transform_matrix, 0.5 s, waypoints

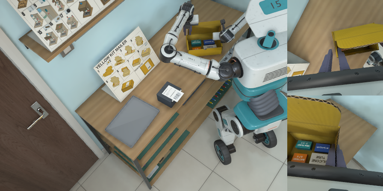R 461 37 111, 69 -24 -68, -34 -94 -1, 2. L 501 252 192, 25 -10 -96, -37 -93 0, 20. Base. Camera -659 738 1400, 56 -4 -83, -31 -94 -15
right matrix: 0.639 -0.337 0.692 0.461 -0.238 -0.941 -0.239 0.037 0.732 -0.012 -0.682 0.111; gripper: 0.002
left matrix: 0.895 -0.369 0.250 0.501 -0.355 -0.930 -0.101 0.252 0.269 0.002 -0.963 0.192; gripper: 0.020
base: 0.000 0.000 0.000

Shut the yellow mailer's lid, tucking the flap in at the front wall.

right matrix: 0.640 -0.339 0.690 0.461 -0.240 -0.941 -0.239 0.037 0.730 -0.013 -0.683 0.110; gripper: 0.000
left matrix: 0.429 -0.897 0.109 0.556 -0.893 -0.439 -0.097 0.253 0.135 -0.056 -0.989 0.236; gripper: 0.043
